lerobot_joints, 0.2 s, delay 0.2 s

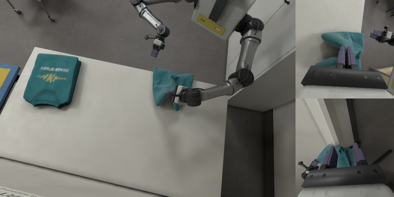R joints 49 60 -70 140 11 -69 -21, 459 -200 10, 83 20 -53, -51 -14 -85, 45. L joints 90 21 -76 55 -63 78 -26, 683 78 160, -1 -68 -74, -86 -37 36, 4. Torso joints 144. Base. Camera 1088 184 1138, -29 -18 -94, -61 79 3
{"right_j1.pos": 48.7, "right_j2.pos": 59.6, "right_j3.pos": -69.8, "right_j4.pos": 140.0, "right_j5.pos": 11.1, "right_j6.pos": -69.5, "right_j7.pos": -20.7, "right_grip.pos": 47, "left_j1.pos": 89.6, "left_j2.pos": 21.5, "left_j3.pos": -75.6, "left_j4.pos": 55.3, "left_j5.pos": -62.6, "left_j6.pos": 78.2, "left_j7.pos": -26.3, "left_grip.pos": 5, "t1.pos": 144.0, "forward.pos": 0.0, "left.pos": 0.0, "turn_left.pos": 0.0}

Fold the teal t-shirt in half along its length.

{"right_j1.pos": 48.7, "right_j2.pos": 59.6, "right_j3.pos": -69.8, "right_j4.pos": 140.0, "right_j5.pos": 11.1, "right_j6.pos": -69.5, "right_j7.pos": -20.7, "right_grip.pos": 47, "left_j1.pos": 87.4, "left_j2.pos": 19.5, "left_j3.pos": -75.6, "left_j4.pos": 49.4, "left_j5.pos": -62.2, "left_j6.pos": 79.1, "left_j7.pos": -30.6, "left_grip.pos": 7, "t1.pos": 144.0, "forward.pos": 0.1, "left.pos": 0.0, "turn_left.pos": 0.0}
